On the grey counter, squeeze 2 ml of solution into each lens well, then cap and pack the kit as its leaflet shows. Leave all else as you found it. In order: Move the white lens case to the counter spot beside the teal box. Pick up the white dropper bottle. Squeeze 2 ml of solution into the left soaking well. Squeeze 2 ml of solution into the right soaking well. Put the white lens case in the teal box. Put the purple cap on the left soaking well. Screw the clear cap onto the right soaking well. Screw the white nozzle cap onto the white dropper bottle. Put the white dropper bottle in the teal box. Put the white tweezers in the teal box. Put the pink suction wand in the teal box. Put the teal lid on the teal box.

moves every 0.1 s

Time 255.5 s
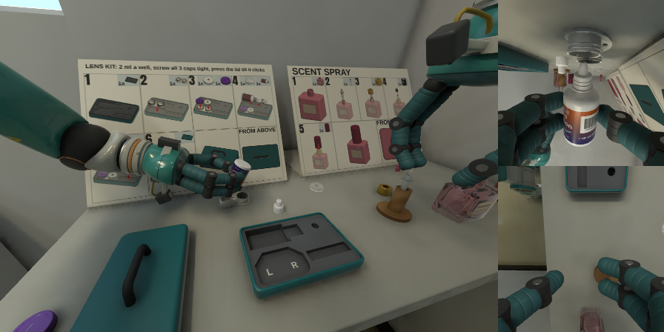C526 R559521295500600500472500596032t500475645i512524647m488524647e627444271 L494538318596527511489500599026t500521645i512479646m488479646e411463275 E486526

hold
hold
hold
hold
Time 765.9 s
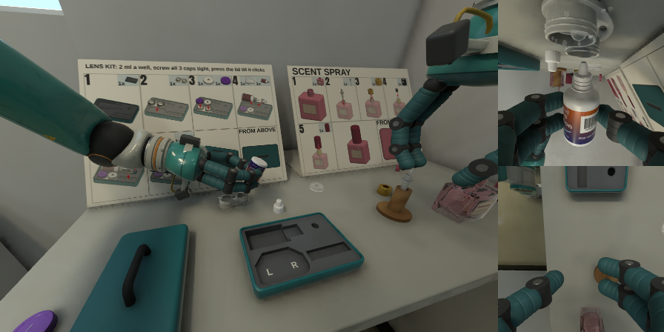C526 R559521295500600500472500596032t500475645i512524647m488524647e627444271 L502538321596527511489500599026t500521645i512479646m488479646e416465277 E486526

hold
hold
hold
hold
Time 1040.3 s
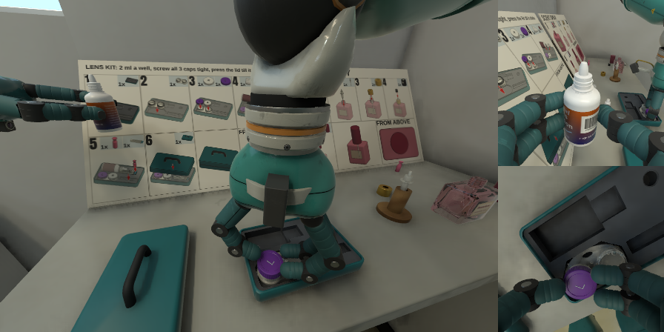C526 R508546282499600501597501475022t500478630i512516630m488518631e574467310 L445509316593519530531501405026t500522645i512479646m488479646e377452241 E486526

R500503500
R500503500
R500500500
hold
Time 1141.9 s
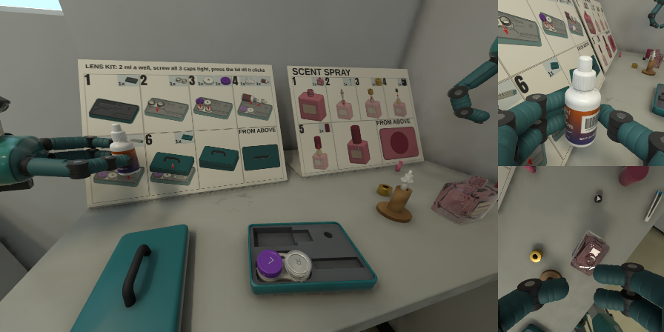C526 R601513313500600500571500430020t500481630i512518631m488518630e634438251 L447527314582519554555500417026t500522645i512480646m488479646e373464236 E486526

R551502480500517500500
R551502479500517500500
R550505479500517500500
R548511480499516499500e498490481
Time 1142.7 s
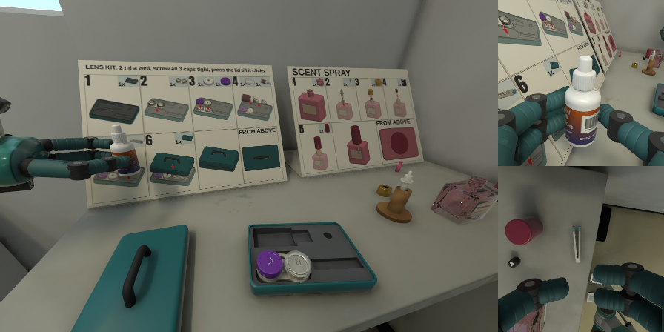C526 R633532300499600500541500409020t500481630i512518631m488518630e633430238 L447527314582519554555500417026t500522645i512480646m488479646e373465236 E486526

R500540499
R499528500
R500514500
hold
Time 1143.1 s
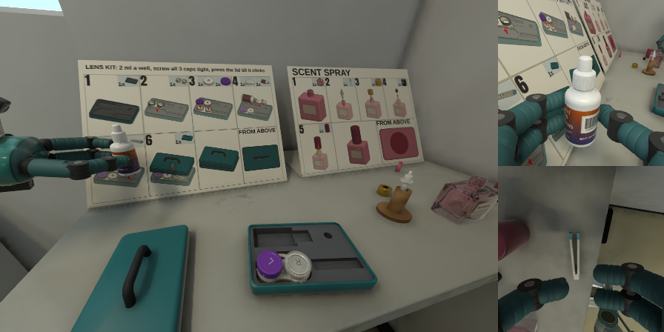C526 R633542300500600500541500409020t500481630i512518631m488518630e634435244 L447527314582519554555500417026t500522645i512480646m488479646e373464236 E486526

hold
hold
hold
hold
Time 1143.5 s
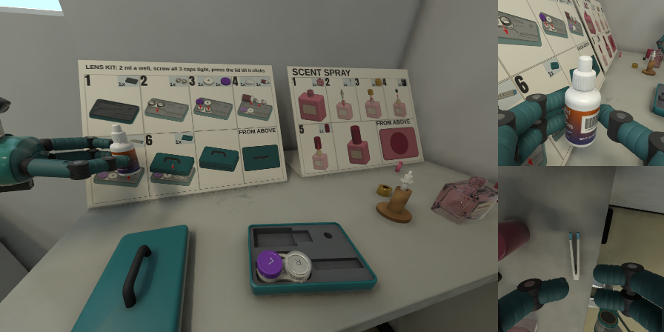C526 R633542300500600500541500409020t500481630i512518631m488518630e634435244 L447527314582519554555500417026t500522645i512480646m488479646e373465236 E486526

hold
L511503497498502504500
L523507493496503509500
L535510489494505514500
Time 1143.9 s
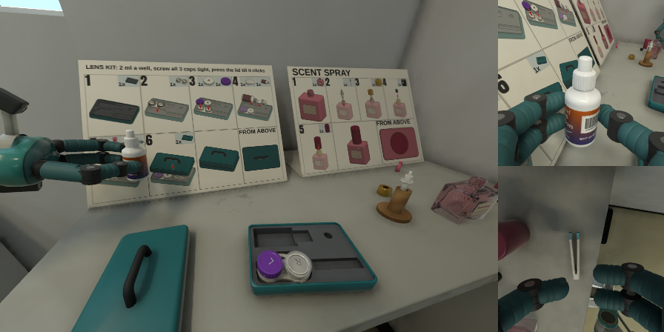C526 R633542300500600500541500409020t500481630i512518631m488518630e634435244 L452529313582525552553501415026t500522645i512480646m488479646e374463237 E486526

L542513486493506518500
L547514485492507520500
L548514485491507521500
L550512483491508524500
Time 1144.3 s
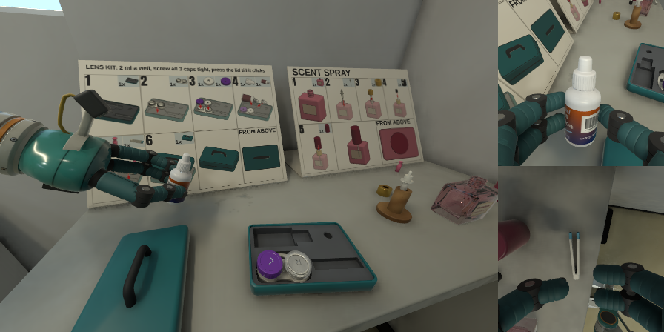C526 R633542300500600500541500409020t500481630i512518631m488518630e634435244 L474536306573556538543505410026t500522645i512480646m488479646e380459248 E486526

L549510482491509527500
L548506482492510530500
L545503483492510533500e591441550
L540497486493510534500e600443535
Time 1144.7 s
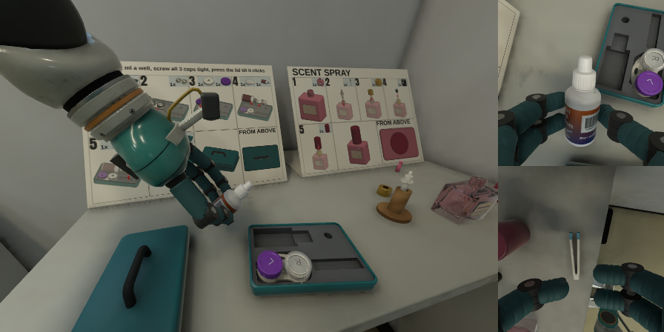C526 R633542300500600500541500409020t500481630i512518631m488518630e634435244 L493539298545587520525509404026t500522645i512480646m488479646e408441269 E486526

L536491489495510534500e599455520
L533486491496510533500e587471509
L531484491496510531500e576485503
L523493493497507523500e557497501
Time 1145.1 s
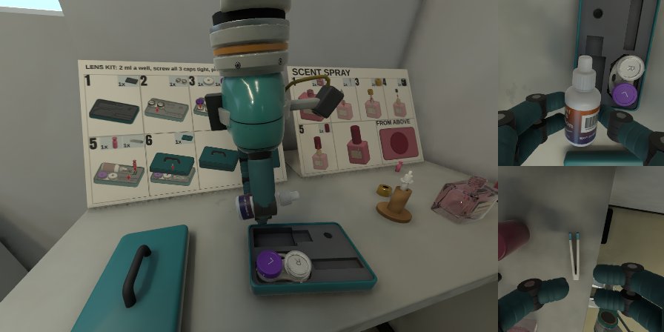C526 R633542300500600500541500409020t500481630i512518631m488518630e634435244 L506533294504599511506511401026t500522645i512480646m488479646e445427274 E486526

L513507496498504513500e538507502
R499500500 L505510499499502506500e517509503
Li500509497m500509497e505503501
hold
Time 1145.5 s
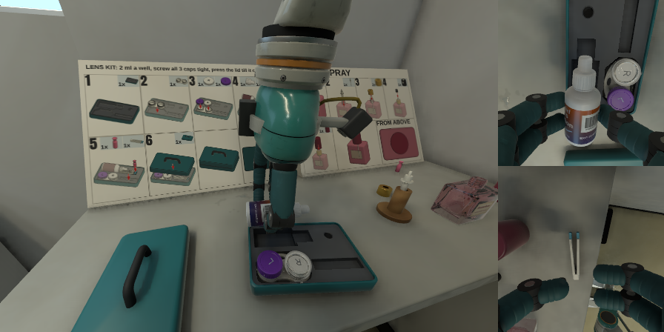C526 R633542300500600500541500409020t500481630i512518631m488518630e634435244 L508536293495599510502510401026t500522645i512480646m488479646e456430275 E486526

hold
hold
hold
hold
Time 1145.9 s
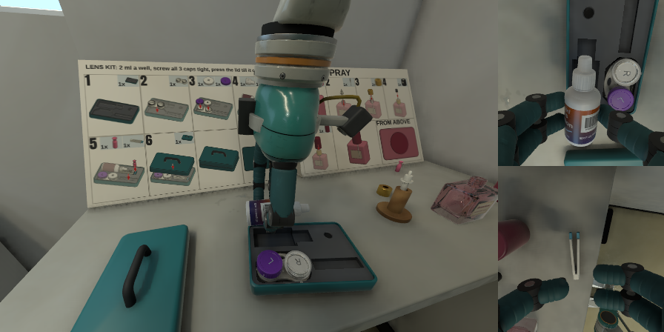C526 R633542300500600500541500409020t500481630i512518631m488518630e634435244 L508536293496599510502510401026t500522645i512480646m488479646e456429275 E486526

hold
hold
hold
hold
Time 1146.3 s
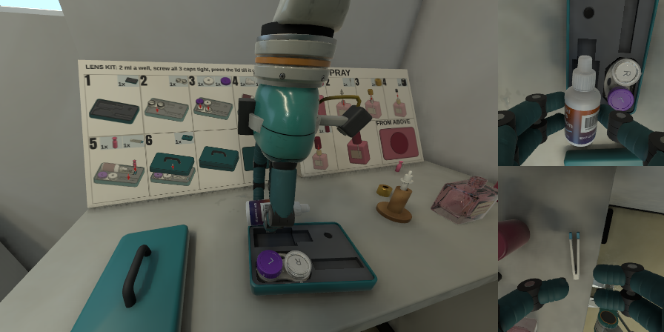C526 R633542300500600500541500409020t500481630i512518631m488518630e634435244 L508536293496599510502510401026t500522645i512480646m488479646e456429275 E486526

hold
hold
L501501500
L504508501500499499500
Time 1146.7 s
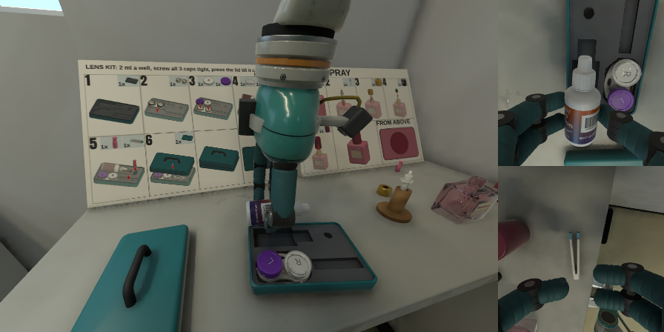C526 R633542300500600500541500409020t500481630i512518631m488518630e634435244 L509536293496599510503510401026t500522645i512480646m488479646e456429275 E486526

L508516502500498498500
L507518501
L503515501
L501509500
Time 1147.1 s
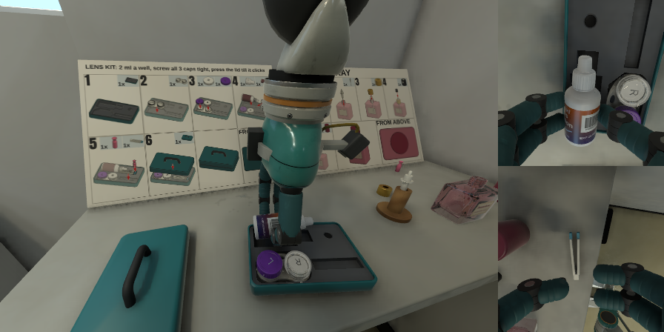C526 R633542300500600500541500409020t500481630i512518631m488518630e634435244 L511543294497599510504510401026t500522645i512480646m488479646e458434276 E486526

hold
L500500500
hold
hold
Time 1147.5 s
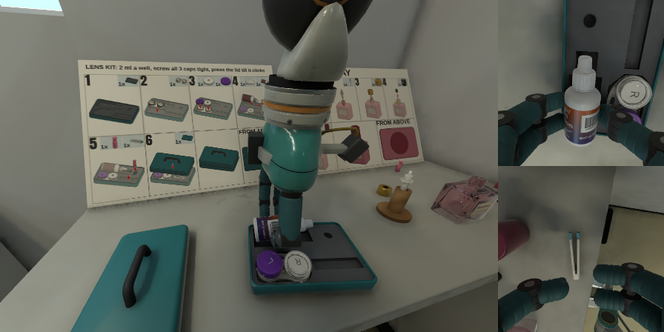C526 R633542300500600500541500409020t500481630i512518631m488518630e634435244 L511544294497599510504510401026t500522645i512480646m488479646e459435276 E486526

L500500500500499500500
L500501500
L500503500
L500503500
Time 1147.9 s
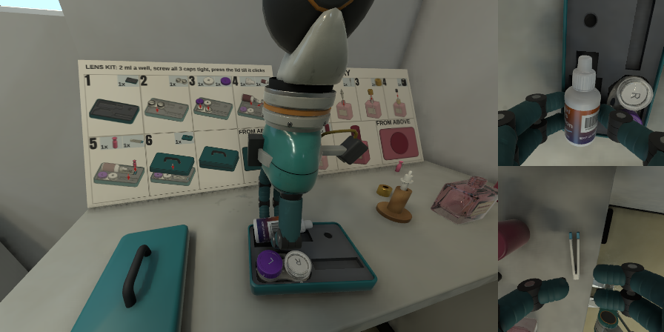C526 R633542300500600500541500409020t500481630i512518631m488518630e634435244 L511544294497599510505510401026t500522645i512480646m488479646e459435277 E486526

L500503500
L500503500
L500503500
L500500500
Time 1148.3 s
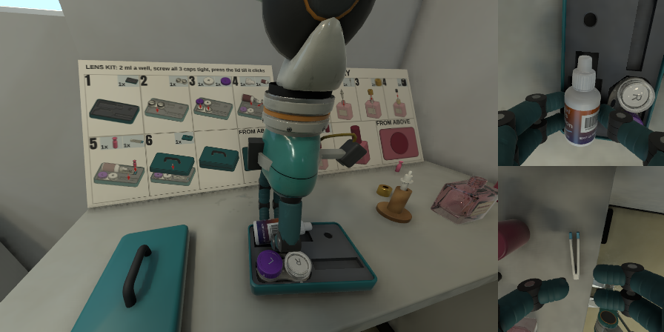C526 R633542300500600500541500409020t500481630i512518631m488518630e634435244 L511545294497599510505510401026t500522645i512479646m488479646e459436277 E486526

hold
hold
hold
hold
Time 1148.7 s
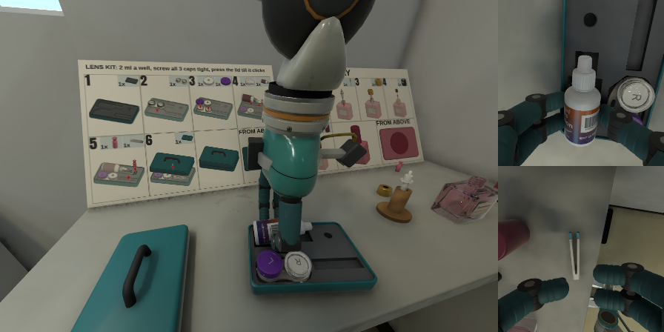C526 R633542300500600500541500409020t500481630i512518631m488518630e634435244 L511545294497599510505510401026t500522645i512479646m488479646e459436277 E486526

hold
hold
L499500500
L498500500
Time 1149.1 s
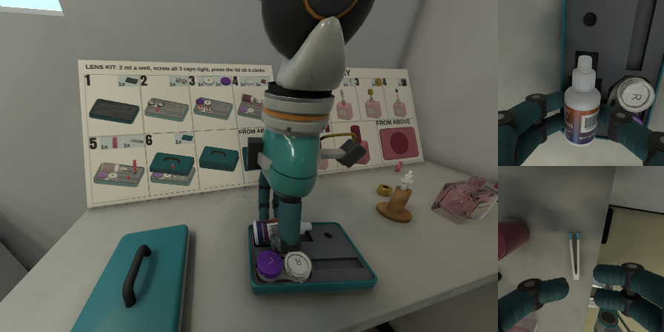C526 R633542300500600500541500409020t500481630i512518631m488518630e634435244 L511545294497599510505510401026t500522645i512479646m488479646e459436277 E486526

L498500500
L498500500
hold
hold
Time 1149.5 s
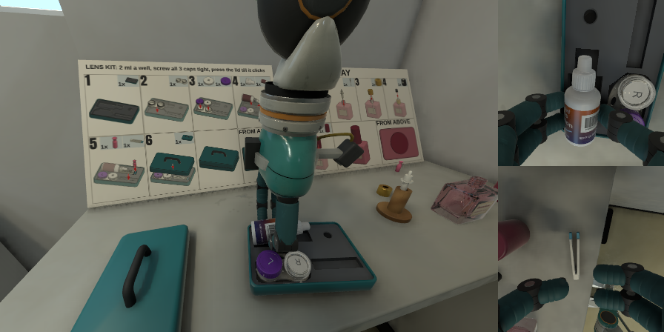C526 R633542300500600500541500409020t500481630i512518631m488518630e634435244 L510545294497599510505510401026t500522645i512479646m488479646e459436277 E486526

hold
Lt500491497i500506498m500506498
Lt500498500i500501500m500501500
Lt500501500i500499500m500499500
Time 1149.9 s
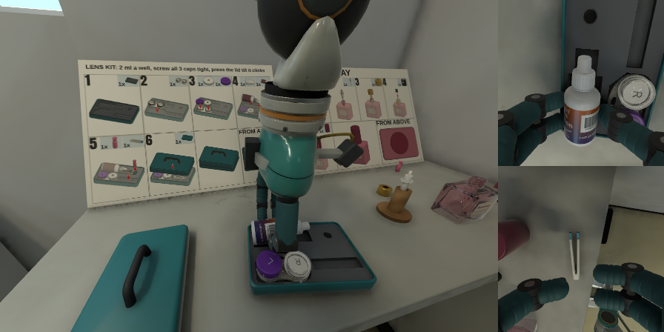C526 R633542300500600500541500409020t500481630i512518631m488518630e634435244 L510545294497599510505510401027t500523646i512478647m488478647e459436277 E486526

Lt500503500i500498500m500498500
Lt500504500i500497500m500497500
hold
hold
